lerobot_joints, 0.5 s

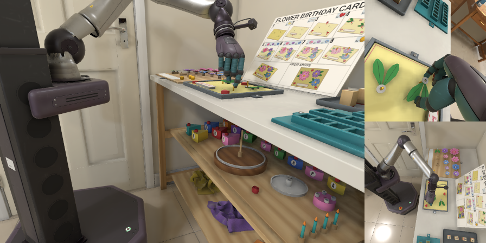R joints 18 50 -59 85 9 56 73, 288 -488 817, 4 3 -100, -77 -64 -5, 27, tips 15 18 125, 15 75 125, 7 44 71, -10 40 63, -22 40 57. Torso joints 505. Base. Camera -352 -697 901, 81 50 -31, 52 -85 0
{"j1.pos": 18.0, "j2.pos": 49.7, "j3.pos": -59.0, "j4.pos": 84.8, "j5.pos": 9.5, "j6.pos": 55.8, "j7.pos": 73.3, "grip.pos": 28, "thumb_x.pos": 14.7, "thumb_y.pos": 17.5, "thumb_z.pos": 124.8, "index_x.pos": 14.6, "index_y.pos": 75.4, "index_z.pos": 124.9, "middle_x.pos": 6.5, "middle_y.pos": 43.8, "middle_z.pos": 70.8, "ring_x.pos": -9.7, "ring_y.pos": 40.5, "ring_z.pos": 62.8, "little_x.pos": -21.5, "little_y.pos": 40.0, "little_z.pos": 56.9, "t1.pos": 504.6, "forward.pos": 0.0, "left.pos": 0.0, "turn_left.pos": 0.0}

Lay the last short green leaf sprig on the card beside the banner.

{"j1.pos": 18.0, "j2.pos": 50.4, "j3.pos": -58.5, "j4.pos": 85.4, "j5.pos": 9.9, "j6.pos": 54.7, "j7.pos": 73.7, "grip.pos": 17, "thumb_x.pos": 15.0, "thumb_y.pos": 25.5, "thumb_z.pos": 124.4, "index_x.pos": 14.9, "index_y.pos": 70.4, "index_z.pos": 125.2, "middle_x.pos": 6.5, "middle_y.pos": 43.7, "middle_z.pos": 74.8, "ring_x.pos": -9.7, "ring_y.pos": 40.5, "ring_z.pos": 65.8, "little_x.pos": -21.5, "little_y.pos": 39.0, "little_z.pos": 59.9, "t1.pos": 504.5, "forward.pos": -0.2, "left.pos": 0.2, "turn_left.pos": 0.0}
